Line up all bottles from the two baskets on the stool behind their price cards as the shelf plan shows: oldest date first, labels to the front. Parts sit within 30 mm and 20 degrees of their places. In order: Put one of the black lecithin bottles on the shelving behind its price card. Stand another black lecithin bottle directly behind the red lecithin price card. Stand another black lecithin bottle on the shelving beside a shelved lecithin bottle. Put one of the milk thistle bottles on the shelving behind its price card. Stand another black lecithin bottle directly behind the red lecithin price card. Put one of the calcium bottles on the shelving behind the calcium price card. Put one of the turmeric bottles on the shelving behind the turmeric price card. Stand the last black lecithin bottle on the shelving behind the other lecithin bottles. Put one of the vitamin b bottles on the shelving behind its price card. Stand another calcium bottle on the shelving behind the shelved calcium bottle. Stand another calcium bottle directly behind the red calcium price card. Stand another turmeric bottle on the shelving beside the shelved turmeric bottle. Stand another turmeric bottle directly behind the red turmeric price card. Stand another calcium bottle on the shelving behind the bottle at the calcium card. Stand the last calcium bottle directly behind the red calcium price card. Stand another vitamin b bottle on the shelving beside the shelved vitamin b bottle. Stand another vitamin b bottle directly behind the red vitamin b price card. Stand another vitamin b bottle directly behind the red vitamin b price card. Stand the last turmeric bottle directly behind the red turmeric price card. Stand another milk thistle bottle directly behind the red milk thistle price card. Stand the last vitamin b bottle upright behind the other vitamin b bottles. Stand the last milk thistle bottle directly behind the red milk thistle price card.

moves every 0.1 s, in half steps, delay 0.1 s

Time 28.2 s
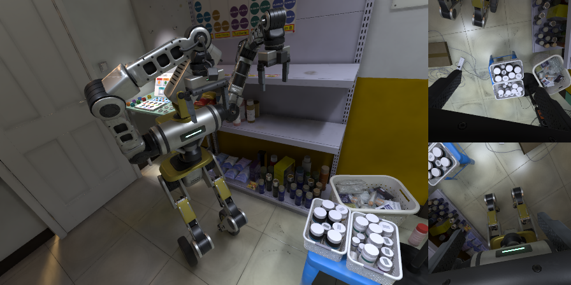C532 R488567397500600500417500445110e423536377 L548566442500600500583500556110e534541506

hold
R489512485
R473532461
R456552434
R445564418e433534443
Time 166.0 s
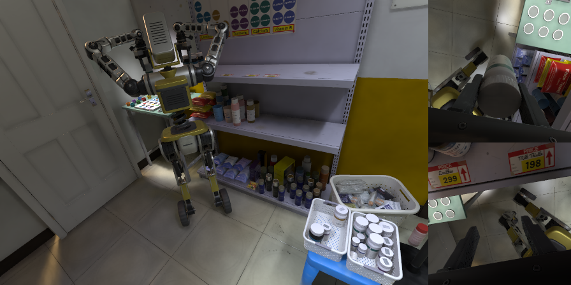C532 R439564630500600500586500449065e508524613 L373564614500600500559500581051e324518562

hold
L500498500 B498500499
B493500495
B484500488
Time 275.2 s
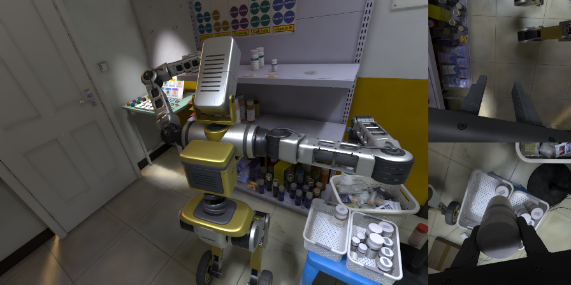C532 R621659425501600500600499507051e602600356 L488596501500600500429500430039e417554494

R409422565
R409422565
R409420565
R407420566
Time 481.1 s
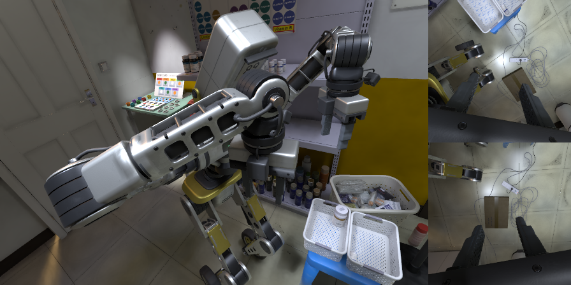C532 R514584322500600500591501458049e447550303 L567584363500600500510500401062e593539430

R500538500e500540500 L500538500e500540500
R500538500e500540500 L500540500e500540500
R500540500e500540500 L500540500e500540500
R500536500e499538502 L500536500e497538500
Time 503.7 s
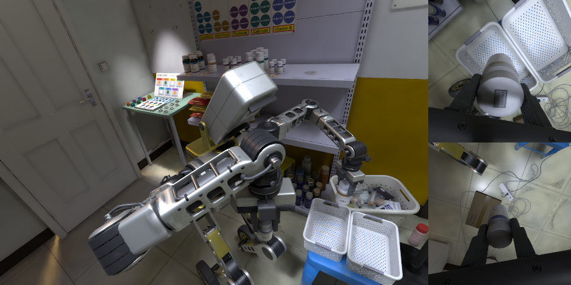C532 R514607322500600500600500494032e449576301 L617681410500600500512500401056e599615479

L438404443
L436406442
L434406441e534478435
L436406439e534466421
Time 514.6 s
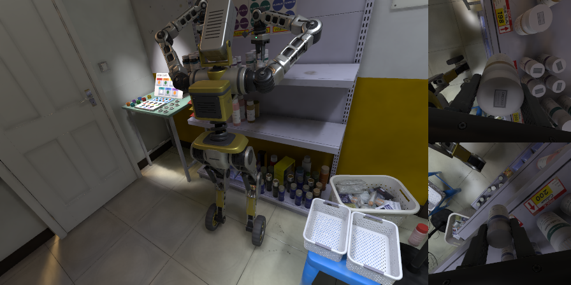C532 R557564557500600500459500591032e605534509 L484540609503598518584488553056e423520577

L454494622510502497500
L454500626504502500500
L458508620
L463516608501502502500
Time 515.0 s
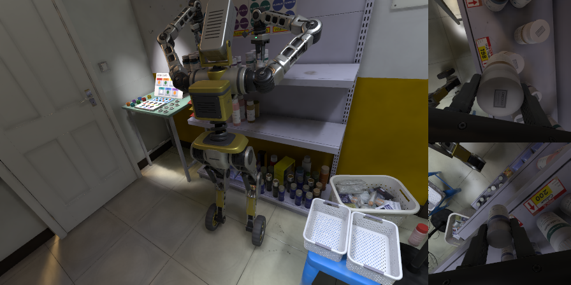C532 R557564557500600500459500591032e605534509 L473539637505597523585484551056e426524582

L475534583493502503500
L486554560485502505500
L498588538477502507500
L503612525472502507500
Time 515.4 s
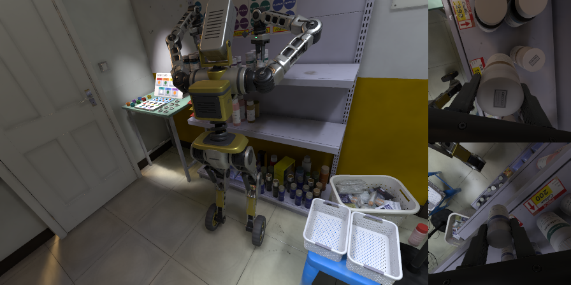C532 R557564557500600500459500591032e605533509 L469547650503599516586490550056e434527587

L503610516478502504500
L503592510486500502500
L502564504492500502500
L501540502
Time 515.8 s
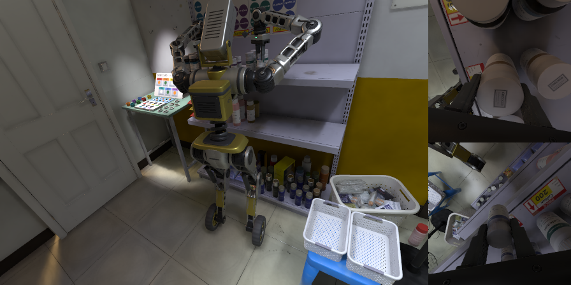C532 R557564557500600500459500591032e605534509 L469569653500600501586500550056e436537593

L500520500
hold
hold
hold
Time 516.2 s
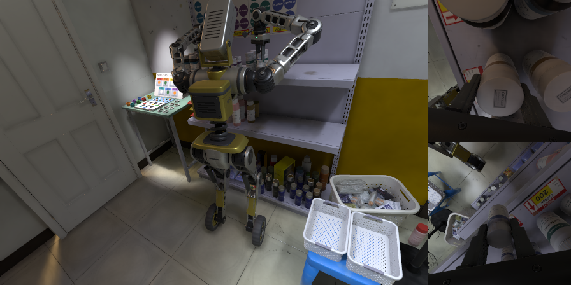C532 R557564557500600500459500591032e605534509 L469573653500600500586500550056e434540594

L500500500500500500510
L500500500500500500506
R504498503 L500494500
R522486523501506497500e491484495 L502466499
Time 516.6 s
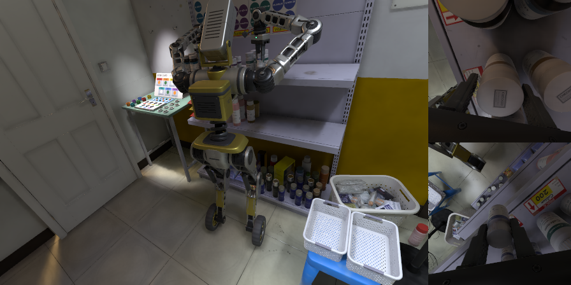C532 R557564557500600500459500591032e605534509 L469572653500600500586500550062e434539594

R545474547502514495500e480466494 L503438496
R569468569503520492500e469460504 L508434479
R583470585505522491500e466468516 L514446460
R584480588505522491500e467482533 L523466436e461472479
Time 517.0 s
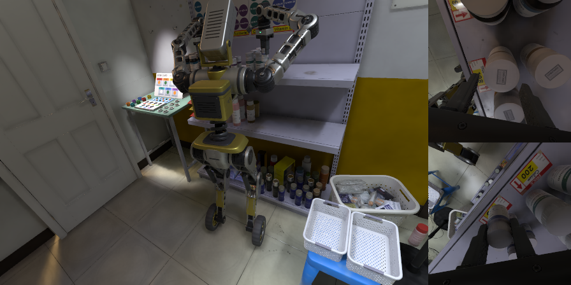C532 R570558571505600501471500596032e599527510 L471560649500600500587500550062e438534592

R582488583503520492500e471496545 L532484414e442468472
R577502578501520493500e474510552 L538494393e442470466
R572518576503520496500e474520557 L542498380e450476469
R561546566502520499500e486528549 L545502372
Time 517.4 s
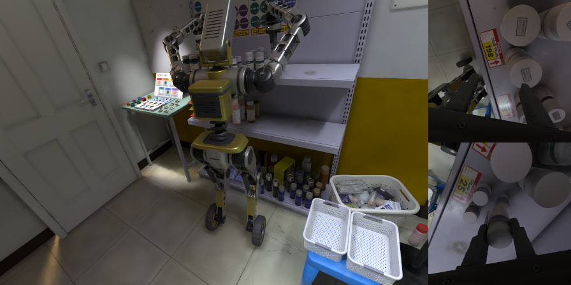C532 R586558588509600501486500599032e593528521 L479558628500600501587500550062e427528585

R546574549502520499500 L547506371
R529588528501514497500 L547512371
R512586512 L547518371
R502568504 L544524379
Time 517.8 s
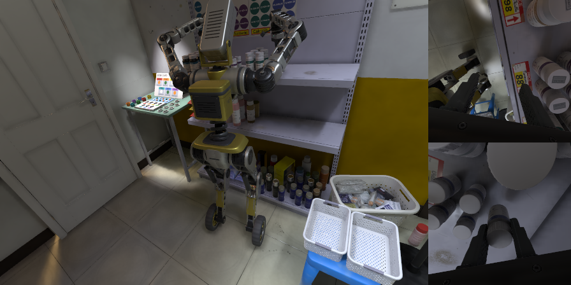C532 R593575596510600500496500600032e595536525 L490560601499600501586500550062e423524581

R500548500e513514496 L539528392
R498526501 L526522425
L512510465
R498502501
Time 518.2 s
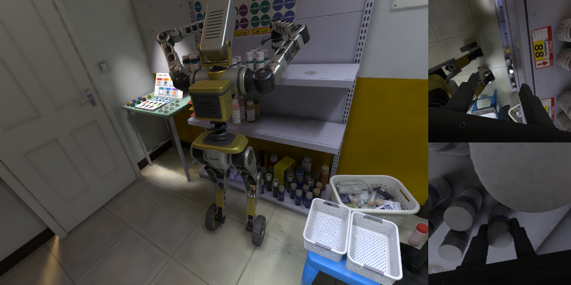C532 R593582596510600501496500600032e597538525 L495564585500600501586500550062e425522579

hold
hold
hold
R502500499500500500510
R502500499500500500507
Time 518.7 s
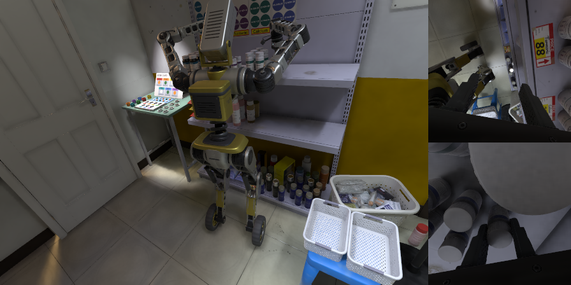C532 R592582596510600501496500600037e597538525 L496564585500600500586500550062e425522579

R500492500500500504500
R495464498500500513500
R488434494498500519500
R481418483500500513500
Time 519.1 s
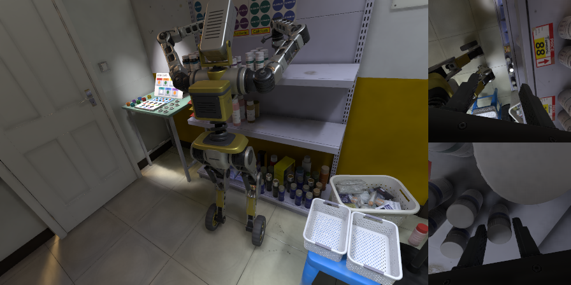C532 R592579596505600500496500600039e597537525 L496564585500600500586500550062e425522579

R467422469e489464481
R453444449e503464461
R438470435e515472448
R427490422e523482442
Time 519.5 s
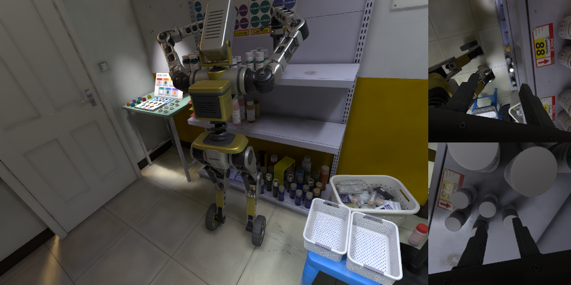C532 R584563587500600500496500600039e597530518 L495564585500600500586500550062e425522579

R419500415e523486442
R415506410e519488447
R416510412e513488454
R424510419e506488462
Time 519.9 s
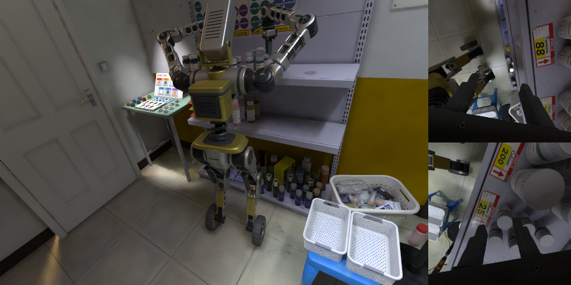C532 R567563568500600501496499600039e601527506 L496564585500600500586500550062e425522579

R438508435e502490472
R462506463e500494487
hold
hold
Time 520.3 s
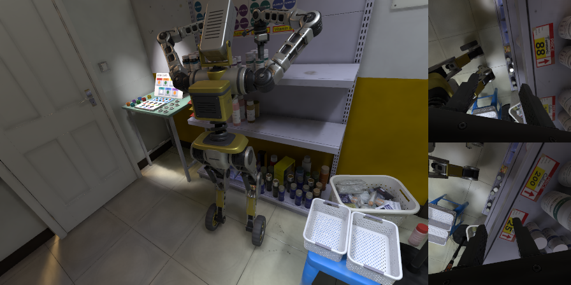C532 R557564557500600501496499600039e601525502 L496564585500600500586500550062e425522579

hold
R500500500
hold
hold
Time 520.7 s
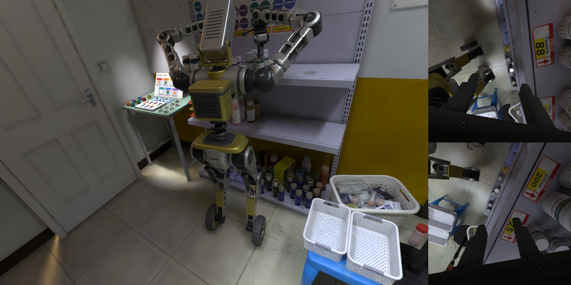C532 R557564557500600500496500600039e601525502 L496564585500600500586500550062e425522579

hold
hold
hold
hold
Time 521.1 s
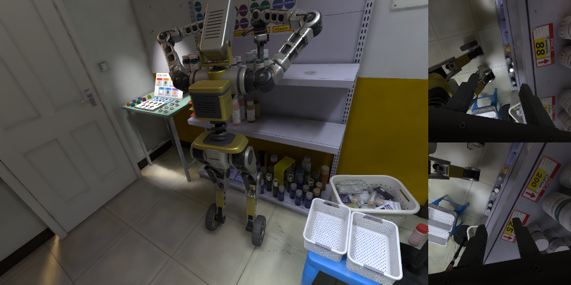C532 R557564557500600500496500600039e601525502 L496564585500600500586500550062e425522579

hold
hold
hold
hold
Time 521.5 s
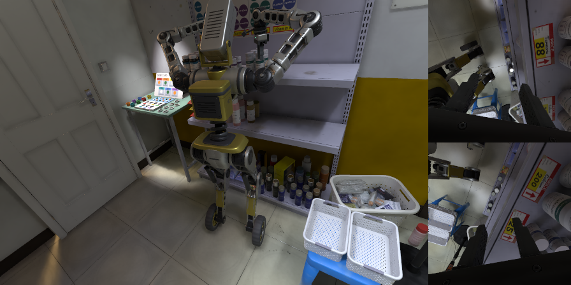C532 R557564557500600500496500600039e601525502 L496564585500600500586500550062e425522579

done
